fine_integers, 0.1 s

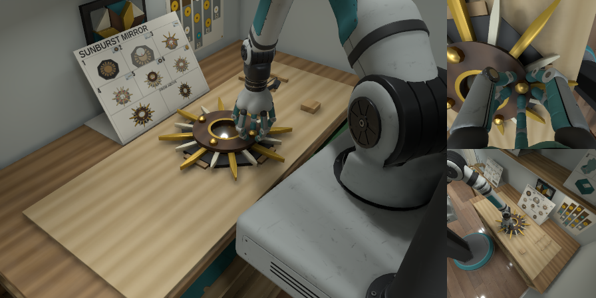R 517 -257 66, 0 0 -100, -61 80 0, 39, tips 0 -27 147, 26 -9 146, 16 23 146, -16 23 147, -26 -8 146. Base. Camera -68 482 743, 54 -57 -62, -72 -69 1
51683,-25699,6599,-10044,29733,-3,3937,0,-2742,14662,2591,-871,14644,1634,2251,14628,-1636,2251,14657,-2621,-814,14641,0,0,0

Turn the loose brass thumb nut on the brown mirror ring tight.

51630,-25721,6607,-12726,28697,12,3984,0,-2752,14661,2687,-911,14654,1635,2264,14624,-1648,2257,14653,-2638,-813,14640,4,5,-1
